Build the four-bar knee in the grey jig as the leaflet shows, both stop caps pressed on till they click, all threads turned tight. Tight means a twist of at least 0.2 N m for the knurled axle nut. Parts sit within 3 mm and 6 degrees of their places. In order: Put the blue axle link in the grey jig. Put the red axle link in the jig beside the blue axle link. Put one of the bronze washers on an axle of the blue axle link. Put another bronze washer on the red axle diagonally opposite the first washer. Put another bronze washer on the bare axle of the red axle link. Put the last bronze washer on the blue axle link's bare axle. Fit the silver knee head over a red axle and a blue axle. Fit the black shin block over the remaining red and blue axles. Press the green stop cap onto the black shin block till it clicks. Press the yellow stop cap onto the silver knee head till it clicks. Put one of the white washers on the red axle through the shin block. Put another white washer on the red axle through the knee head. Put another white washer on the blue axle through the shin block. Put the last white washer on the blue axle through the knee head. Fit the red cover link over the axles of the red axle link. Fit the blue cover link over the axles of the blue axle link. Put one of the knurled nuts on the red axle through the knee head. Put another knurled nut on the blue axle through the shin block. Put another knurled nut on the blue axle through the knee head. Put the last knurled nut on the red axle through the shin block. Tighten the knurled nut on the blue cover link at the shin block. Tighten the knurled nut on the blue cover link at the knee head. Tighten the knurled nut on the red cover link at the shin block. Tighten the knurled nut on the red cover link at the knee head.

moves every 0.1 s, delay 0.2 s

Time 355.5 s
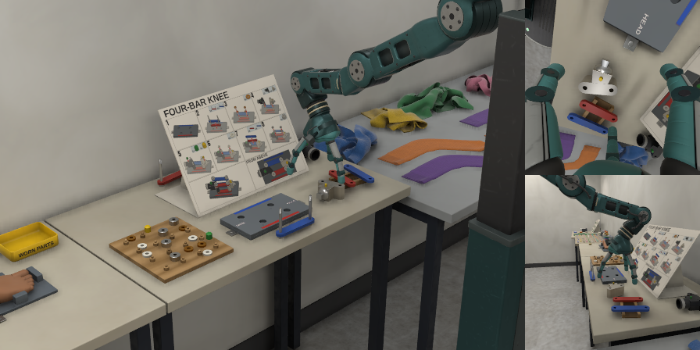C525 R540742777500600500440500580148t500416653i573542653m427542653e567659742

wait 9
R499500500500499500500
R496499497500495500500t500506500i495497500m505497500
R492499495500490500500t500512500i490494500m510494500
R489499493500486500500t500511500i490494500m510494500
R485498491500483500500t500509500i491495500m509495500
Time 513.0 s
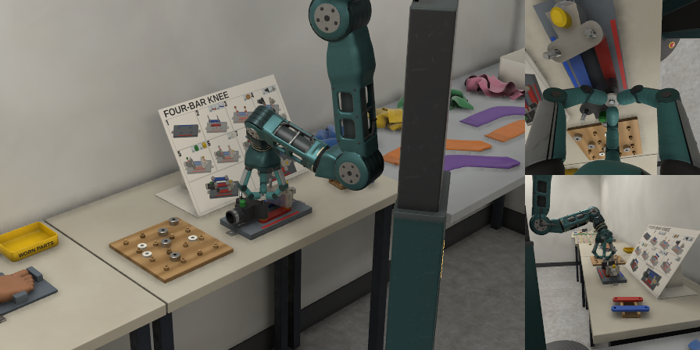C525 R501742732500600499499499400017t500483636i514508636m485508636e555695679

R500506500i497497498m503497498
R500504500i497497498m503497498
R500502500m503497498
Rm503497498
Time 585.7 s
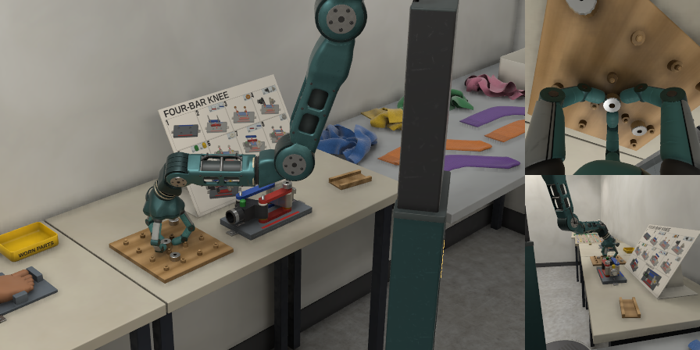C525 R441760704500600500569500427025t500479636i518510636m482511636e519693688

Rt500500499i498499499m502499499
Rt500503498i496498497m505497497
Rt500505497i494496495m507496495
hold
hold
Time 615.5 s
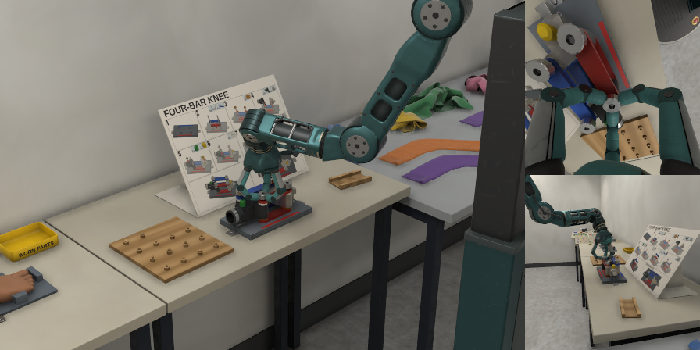C525 R501742732501600502473502404021t500481635i516509635m483510635e558683687

R501499500500514500500i497495497m505493496
R501499500500506500500i497495497m505493496
Ri497495497m505493496
Ri497495497m505493496
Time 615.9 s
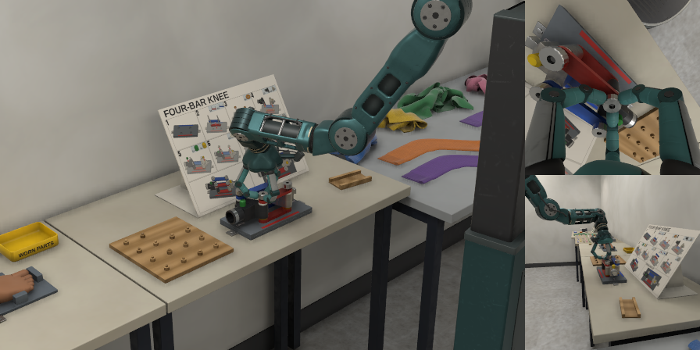C525 R501742732502600502446502416021t500481635i516509635m483510635e551679690

Ri498496498m504494497
R501500500499499500500t500502499i499498499m502497499
Rt500499500i499500500m500500501
Ri501500500m499501500
R500500500499498501500t500498500i501501500
R500500500t500497500i502501500m499501499
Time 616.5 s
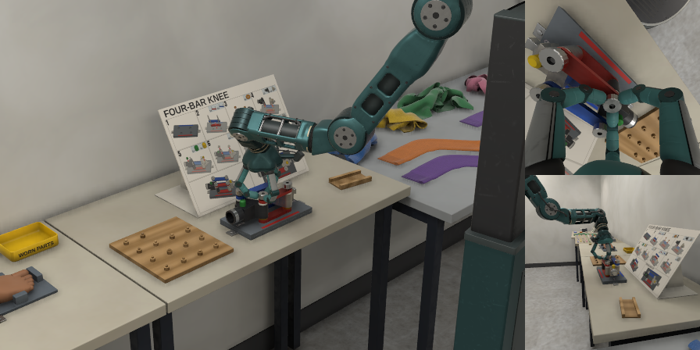C525 R501742732502600502446502416022t500481635i516509636m482510636e551679690

R500499500500500500500t500497500i503502500m498501500
R500495500500501500500m498501500
R499490499
R496486501t500499500i502501500
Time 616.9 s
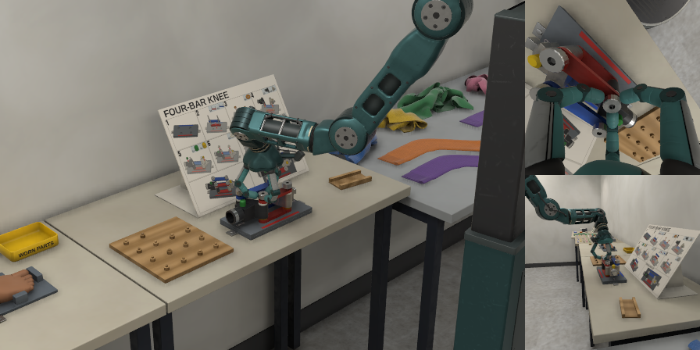C525 R501742732502600501446502416028t500477636i518510636m480512636e551679690

R490483504
R481483508
R475485510t500499501
R479490508
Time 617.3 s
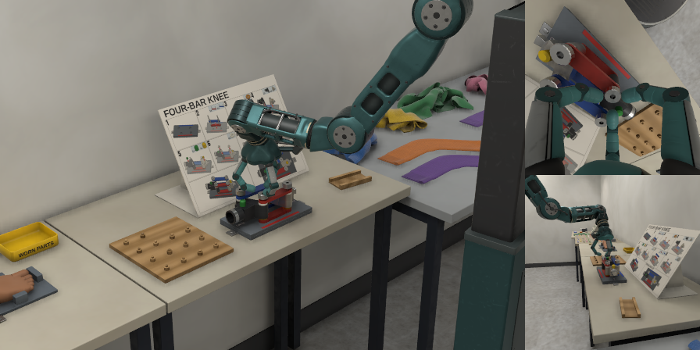C525 R500736733501600501446502416031t500476635i520512636m479512636e550678691

Ri501500501
R499499500
hold
hold
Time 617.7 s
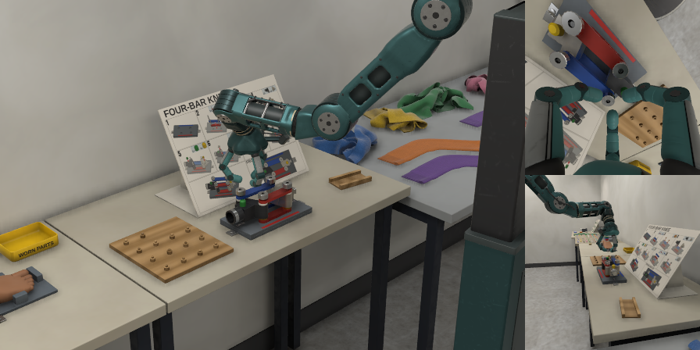C525 R492732736502600501446502416032t500475636i521512636m479512636e542672694

hold
Rt500499501i501500501m499501502
Rt500490508i508505508m491505509
Rt500472516i526515516m474515517
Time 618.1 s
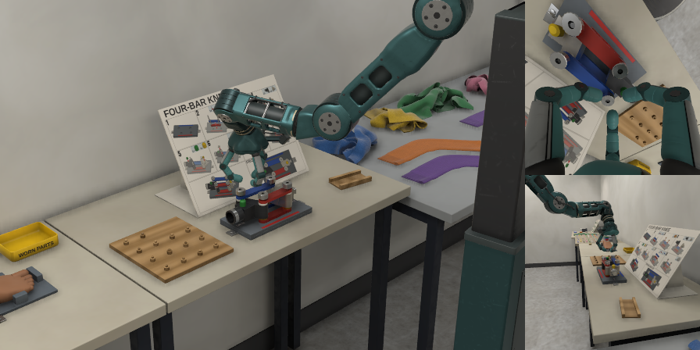C525 R492732736501600501446502416033t500475636i521512637m479512636e542672694

Rt500455515i541524515m459523515
Rt500458507i537522507m463521507
Rt500472500i526515499m473515499
Rt500485498i513508498
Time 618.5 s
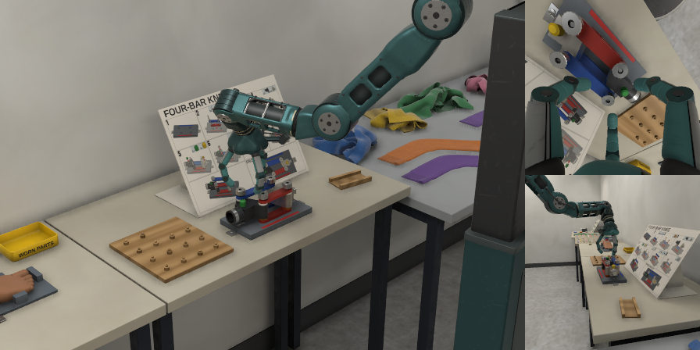C525 R492732736501600501446502416090t500447653i546527653m454527653e542672694

hold
hold
hold
R500500500500497500500t500508500i496498500m503498500
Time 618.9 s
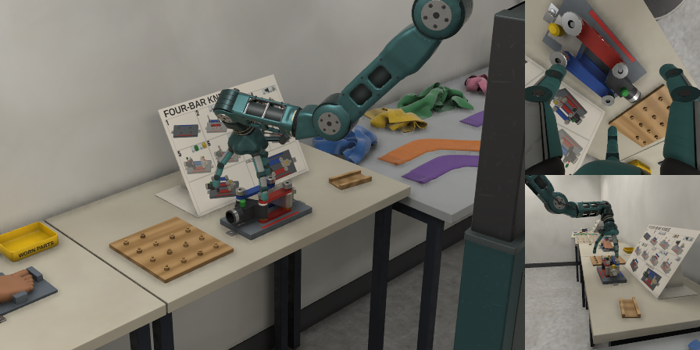C525 R492732736501600501446502416148t500417653i573542653m428542653e542672694

R499500501500495499500t500513500i492495500m508495500
R499500501499493499500t500511500i491495500m510494500
R498500501499492500500t500508500i491495500m509495500
R499500501499490500500t500505500i491495500m509495500
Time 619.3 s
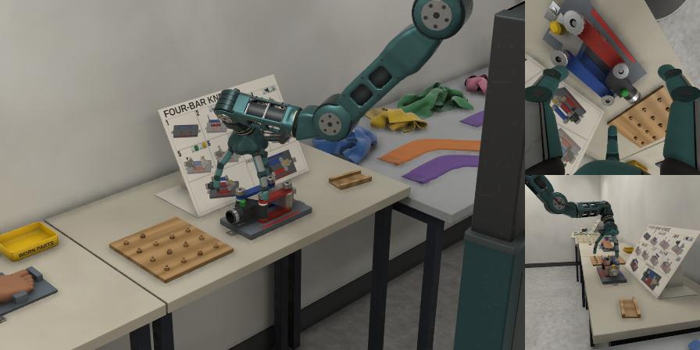C525 R492732736502600501449502414139t500424653i569540653m431540653e542672694

R498500501499489499500t500504500i491495500m509495500
R499500500499489499500t500505500i491495500m509495500
R498500500499488499500t500506500i491495500m509495500
R498500501498488500500t500507500i491495500m510494500
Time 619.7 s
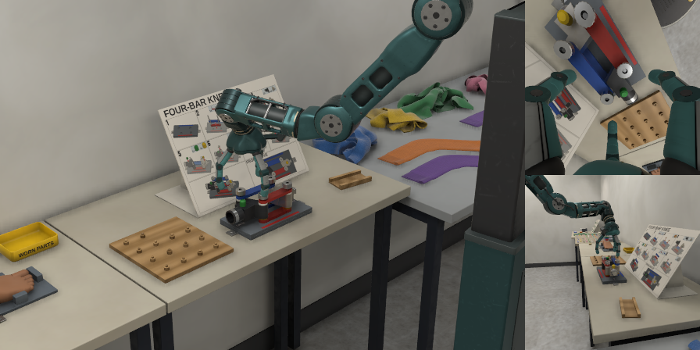C525 R491732736503600500462501408115t500433653i557533653m443533653e543673694

R498500501498488500500t500507500i491495500m510494500
R499500501498488499500t500508500i490495500m510494500
R499499501499487499500t500508500i490494500m510494500
R498500501498487500500t500508500i490494500m510494500
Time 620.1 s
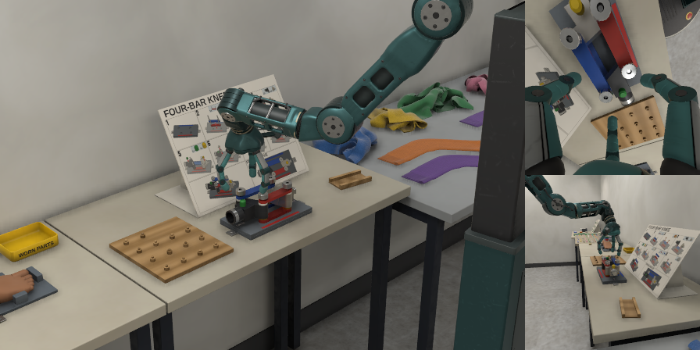C525 R491732736504600498478499402093t500441653i546527653m455526653e545674693

R498500501498488500500t500509500i489494500m511494500
R498500501498488500500t500512500i489493500m511494500
R498500501498488500500t500512499i488493499m511494499
R499501501498488500500t500513499i494497499m505497499
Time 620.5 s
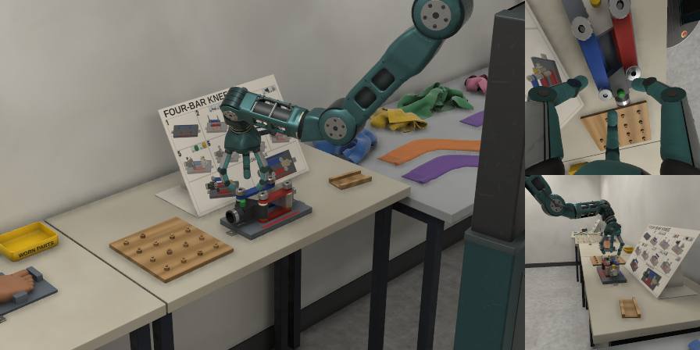C525 R490732737505600496497496400067t500452653i534520653m467519653e546675694

R499500501498488500500t500512500i495497500m504498500
R498500500498488500500t500511500
R498500501498488500500t500505498i489494496m511494496
R498501501498487500500t500501500i499499500m501499500
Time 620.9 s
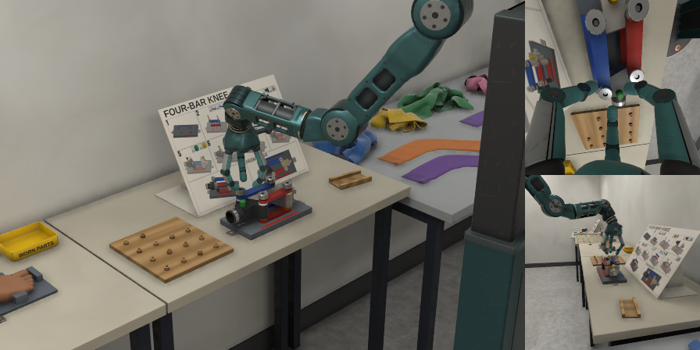C525 R489732737507600494515493401042t500468652i524514652m476514652e547675694

R498501501498487500500t500504499i495497498m504497498
R498501501498488500500t500512496i488493494m512493494
R499501501498488500500t500501501i503502501m497502501
R499500501498488501500
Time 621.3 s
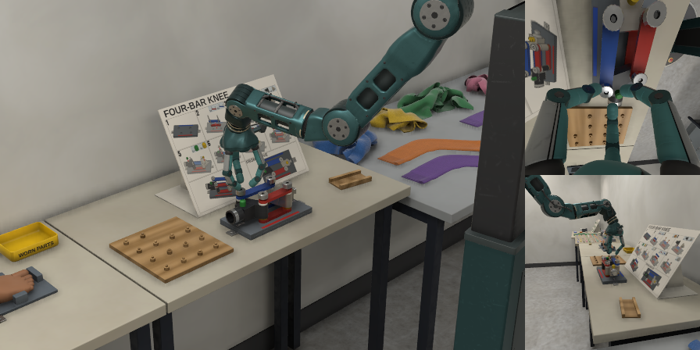C525 R488732737508599493533490406030t500474652i519511651m481511651e548676695

R499501500498488501500
R499501500498488500500
R499501501498489500500
R498501501498490501500
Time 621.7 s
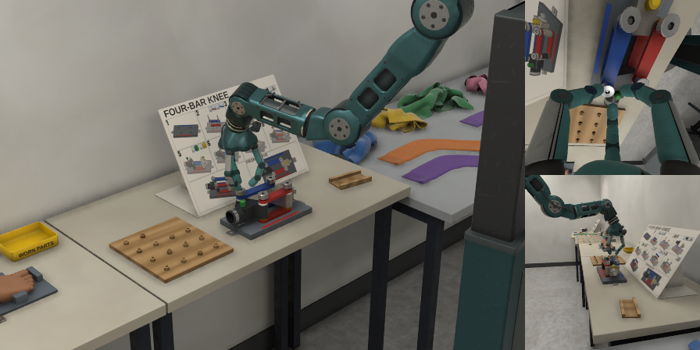C525 R488733738509599491550488414031t500475652i521512652m479512652e549676696

R499501501498491501500
R499501500498492500500
R499501500498493500500
R499503501499495500500
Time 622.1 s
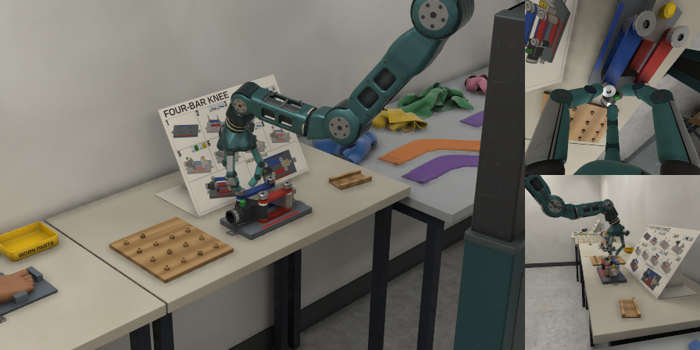C525 R487733738510599490562486423033t500475653i522513652m478513652e549676697

R499505501499497500500
R498506500
R499507500
R500506500
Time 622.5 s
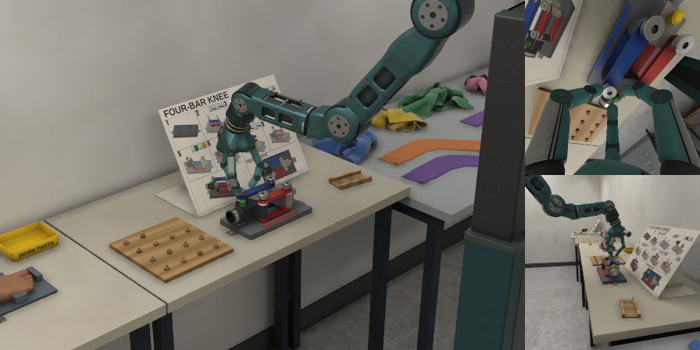C525 R487734738511599489568484428033t500475653i522513652m478513652e549675698

R500505500
hold
hold
hold
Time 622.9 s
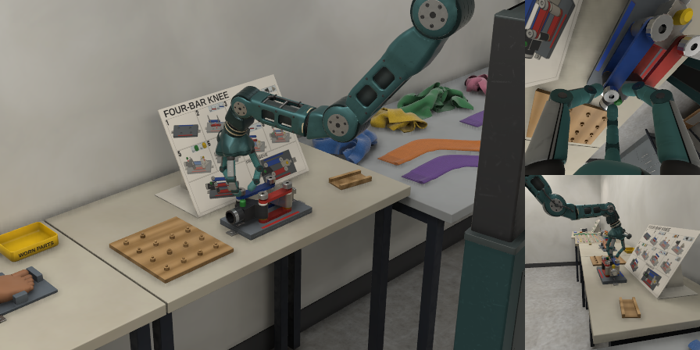C525 R487737738511599488568484429033t500475653i522513652m478513652e549675698

R500500501t500505500i496498500m504498500
hold
R499500501501501500500t500505500i496498500m504498500
Rt500502499i498499499m501499499
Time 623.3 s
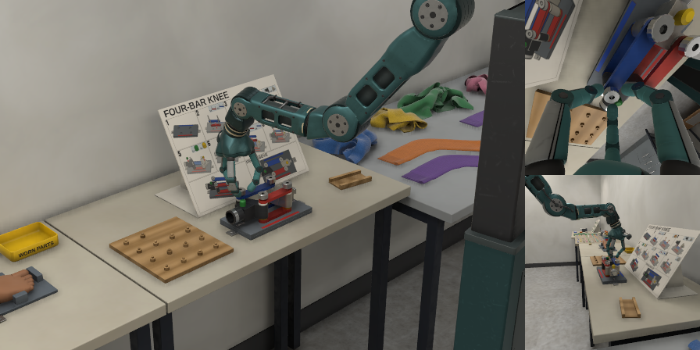C525 R487737738511599488568484429029t500477653i520512652m480512652e549675698

R500500500500501500500t500506498i493496497m507496497
R500500500500503500500t500509496i489493495m511493495
R500500500500509501500t500508497i491495496m509495496
R500499500500516501500t500508496i491495495m510494495
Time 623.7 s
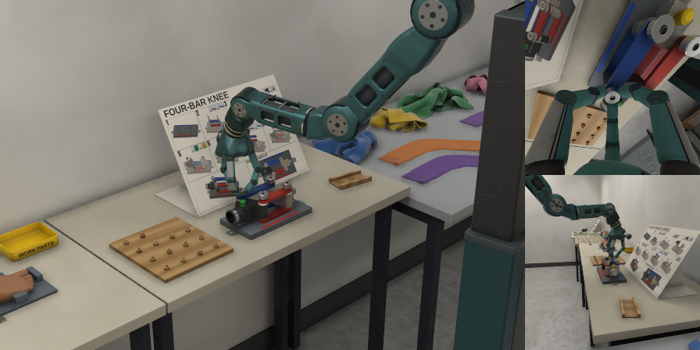C525 R486737738511599489567484428023t500481652i517510652m482510652e548675698

R501499500500525500500i490494495
R501500500500532499500i491495496
R501499500500537500500t500508497
R501499500500541500500i490494495
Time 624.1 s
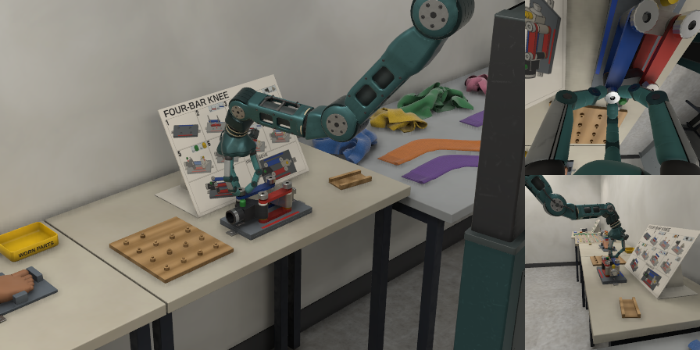C525 R486737738507599486544485412021t500482652i516509651m483510651e548674698

R501499500500543500500
R501499500500543500500t500509496m511494495
R500500500500543500500
R500499499500542500500
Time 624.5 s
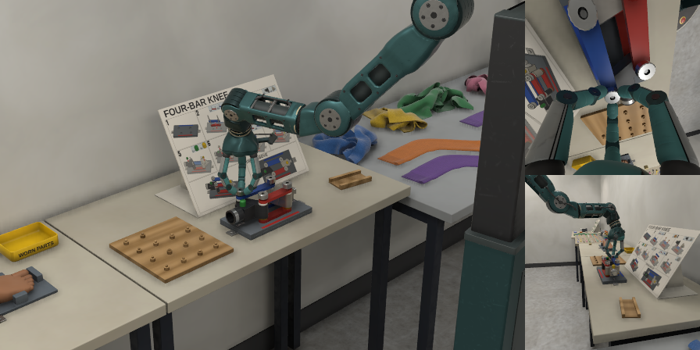C525 R487737738498599485486485402021t500482652i516509651m483510651e544671698

R500499499500542500500
R500499499500543500500
R500499499500543500500i489493494m512493494
R500499499500542500500t500510496i488493494
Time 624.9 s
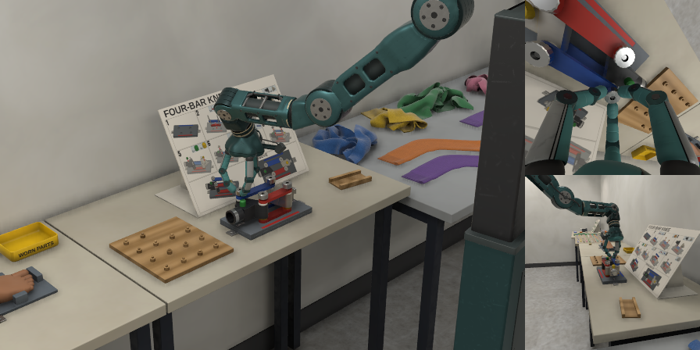C525 R487737738489599489432485429020t500482652i516509651m483510652e539666701

R500499500499542500500
R500499500499542500500i489493494
R500499499500543500500m511493494
R500499499500543500500t500509496i490494495
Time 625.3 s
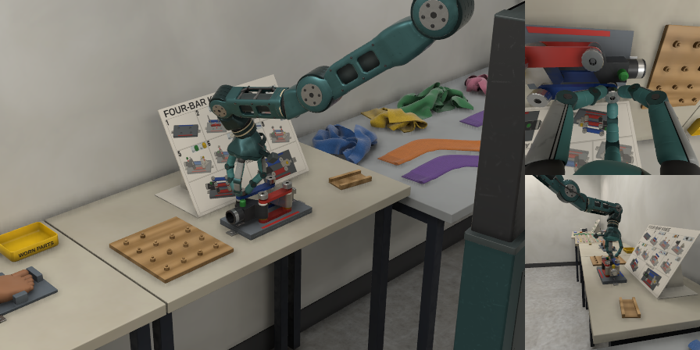C525 R487737738485599497403484482020t500482652i516509651m483510652e534659705

R500499500500543500500t500508496m510494495
R499499500500543500500i491494495
R499499500500542500500
R499499500500542501500
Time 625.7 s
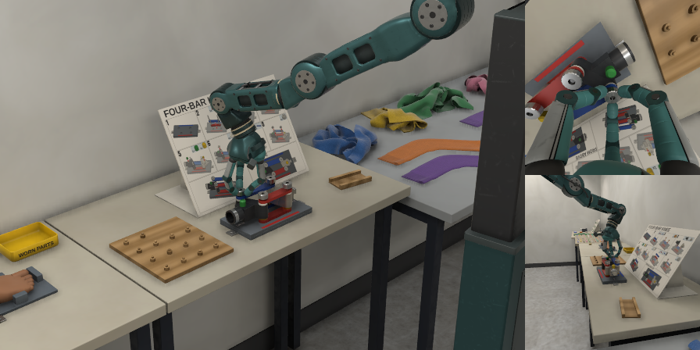C525 R487737738486599507411485542020t500482652i516509652m483510652e531653709

R500499500500543501500t500509496i489494495m511493494
R500499500500543500500
R499499500500542500500
R499499500500542500500
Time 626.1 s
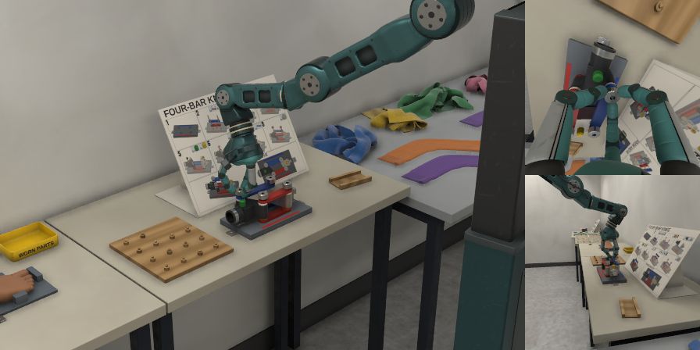C525 R486737738492599514453484587021t500482652i516509652m483510652e534655711

R500499500500542500500
R500499501500543500500
R500499501500543500500
R500499501501542500500
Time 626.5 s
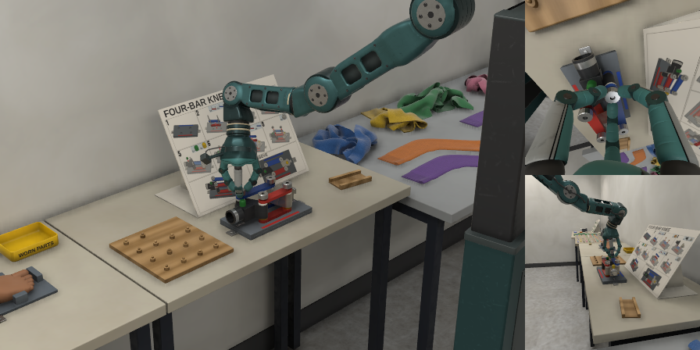C525 R486737738502599515512484598020t500482652i516509652m483510652e539661710

R500499501501542500500
R500499500500543501500i490494495m510493495
R500499501500543501500
R500499501500543500500
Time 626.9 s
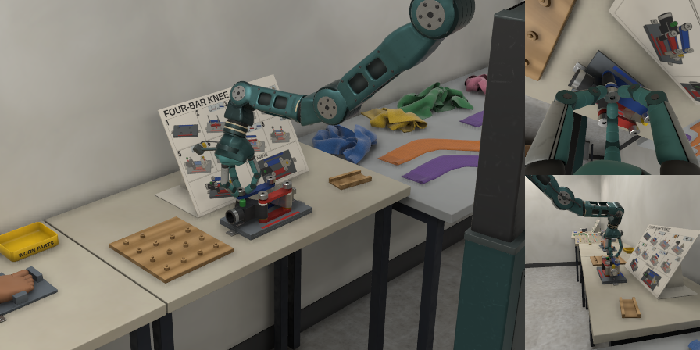C525 R486737738510599512561484577020t500482652i516509652m483510652e544668707

R500499501501542500500
R501499500501542500500
R501499500500540500500
R501499500500536500500
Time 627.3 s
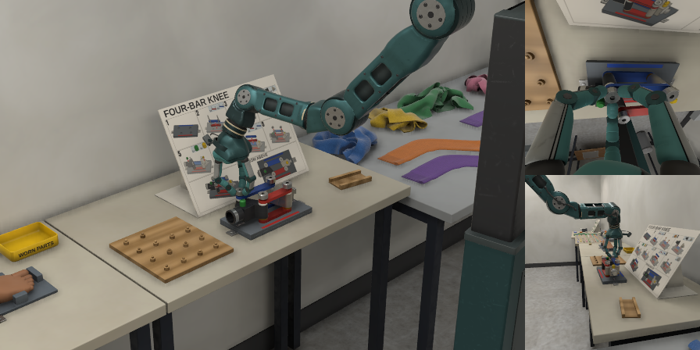C525 R486737738515599503597484519021t500482652i516509652m483510652e548672703

R500499500500529500500
R500499500500521500500t500508497i491494495m509493495
R500499500500511500500
hold
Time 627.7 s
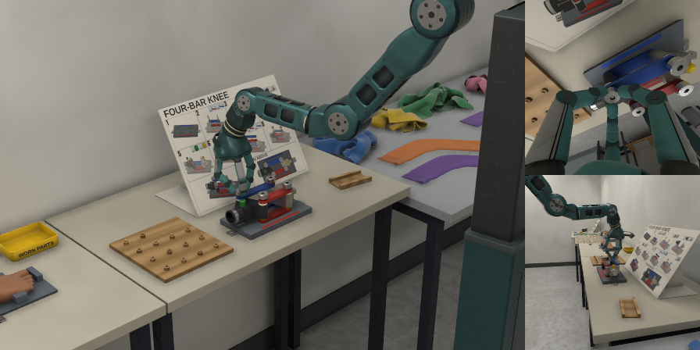C525 R486737738515599495595484472020t500482652i516509652m483510652e550675700

Ri491494495m509493495
R500499499500500500500t500507497i492495496m508494496
Rm508494496
Rt500506497i493495496m508494496
Ri493495496m507494496
Ri493495496m507494496
Rt500507497i492494496m508494496
R501498499t500508497i490494495m509493495
Rt500508496i490493494m510493494
Rm510493494
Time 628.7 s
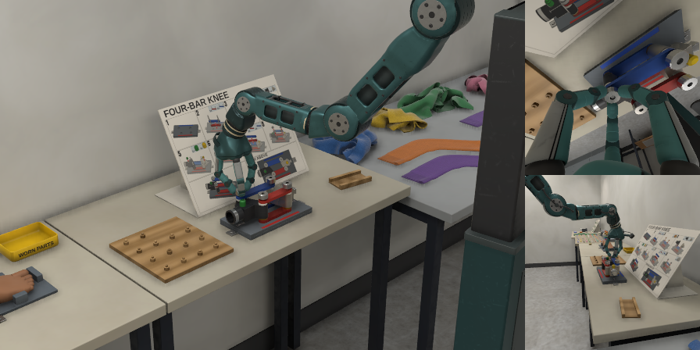C525 R486737738514599495593485466021t500481652i516509652m483510652e550675700

Ri491494495m509493495
Rt500509496i490493494m510492494
Rt500505498i495496497m505496497
Rt500500501i499500500m501500500
R500498500500499500500t500499500i501500500m499500500
R500499499500498500500t500499500i501501500m499501500
R500499499500494500500t500498499i502501499m498501499
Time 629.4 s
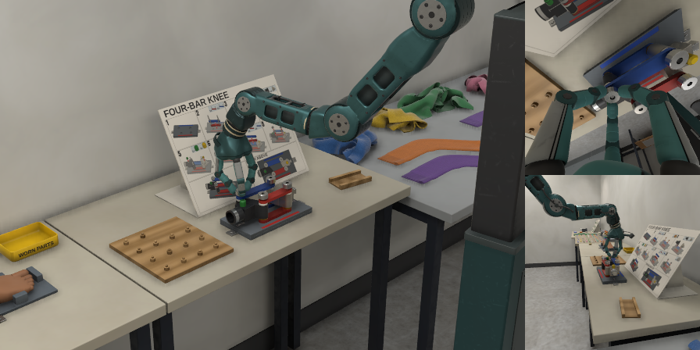C525 R486737738514599495593485466022t500481652i517510652m483510652e550675699

R500499499500487500500t500497500i502501500m498501500
R500499500500477500500i502501500m498501500
R501500500500467499500t500498500i502501500m498501500
R501500499500459499500t500498500i502501501m498501501
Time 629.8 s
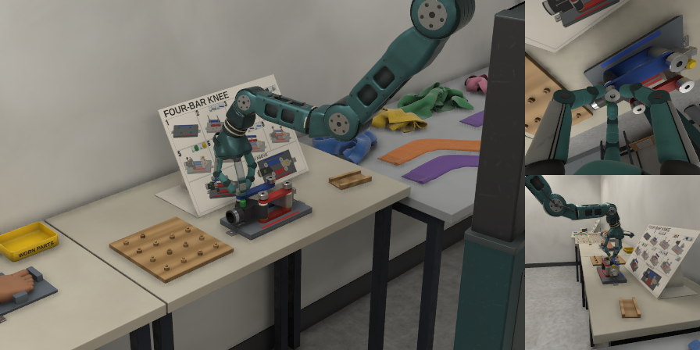C525 R486737738515599496596485476027t500478652i519511652m481511651e550675700

R501500499500453500500i502501501
R500500500500450501500
R500500500500449500500t500499500
R500499500500449500500m499500500
